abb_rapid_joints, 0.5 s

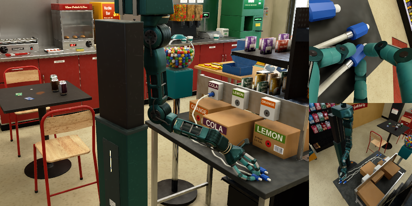R joints 67 -3 83 43 -46 35, 288 -410 22, 19 -82 -54, -84 -42 34, 16, tips 0 -16 150, 12 7 150, -16 9 151. Torso joints 755. Base. Camera -854 -1046 739, 63 71 -31, 75 -66 0
MoveAbsJ [67.3,-2.7,83.3,43.3,-46.3,35.2], vmax, fine, tool0;
g_MoveTo 15.9;
Set_thumb [0.0,-16.4,150.1];
Set_index [12.2,7.1,150.4];
Set_middle [-15.7,9.1,151.1];
Set_torso [755.2];
Set_base [0.0,0.0,0.0];

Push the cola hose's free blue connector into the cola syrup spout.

MoveAbsJ [69.3,-6.8,96.2,43.2,-58.6,36.1], vmax, fine, tool0;
g_MoveTo 20.3;
Set_thumb [0.0,14.6,128.8];
Set_index [11.4,6.3,150.0];
Set_middle [23.8,-13.6,113.8];
Set_base [-0.1,0.0,0.0];
